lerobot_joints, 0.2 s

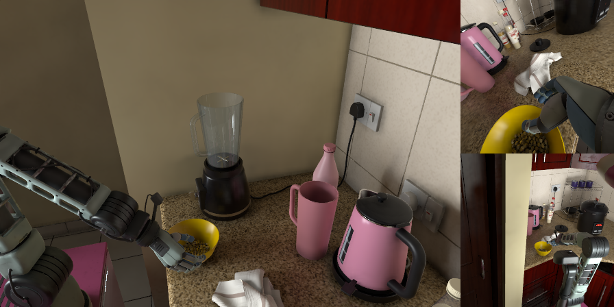R joints 17 -15 -6 139 20 7 56, 692 -215 91, 70 39 -60, 27 -92 -29, 45, tips 13 10 105, 18 68 106, 3 67 105, -10 68 102, -23 69 92. Camera 653 -804 682, 20 85 -48, 97 -25 -3
{"j1.pos": 17.0, "j2.pos": -14.6, "j3.pos": -6.3, "j4.pos": 138.5, "j5.pos": 19.8, "j6.pos": 7.3, "j7.pos": 56.5, "grip.pos": 56, "thumb_x.pos": 12.7, "thumb_y.pos": 9.7, "thumb_z.pos": 104.7, "index_x.pos": 17.6, "index_y.pos": 68.5, "index_z.pos": 105.6, "middle_x.pos": 3.5, "middle_y.pos": 66.6, "middle_z.pos": 105.4, "ring_x.pos": -10.4, "ring_y.pos": 67.8, "ring_z.pos": 102.3, "little_x.pos": -23.4, "little_y.pos": 68.8, "little_z.pos": 91.7}

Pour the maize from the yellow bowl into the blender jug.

{"j1.pos": 12.4, "j2.pos": -12.6, "j3.pos": -9.7, "j4.pos": 140.1, "j5.pos": 21.6, "j6.pos": 3.2, "j7.pos": 55.0, "grip.pos": 47, "thumb_x.pos": 12.7, "thumb_y.pos": 13.7, "thumb_z.pos": 104.7, "index_x.pos": 17.6, "index_y.pos": 64.0, "index_z.pos": 105.6, "middle_x.pos": 3.5, "middle_y.pos": 61.6, "middle_z.pos": 105.4, "ring_x.pos": -10.4, "ring_y.pos": 62.9, "ring_z.pos": 102.3, "little_x.pos": -23.4, "little_y.pos": 63.4, "little_z.pos": 91.7}
